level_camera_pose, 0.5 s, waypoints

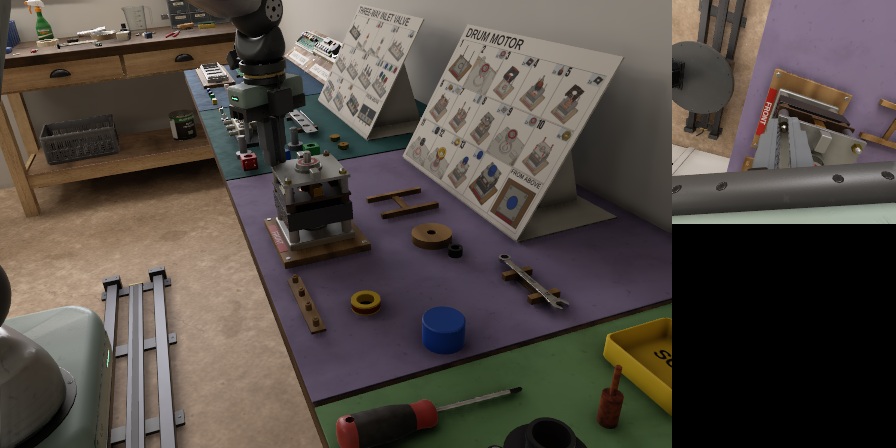R -120 305 838, 0 100 0, 74 0 67, 9. Camera 442, -3 46 89, 100 7 0
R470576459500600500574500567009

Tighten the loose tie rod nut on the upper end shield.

R470576459500600500593500463000
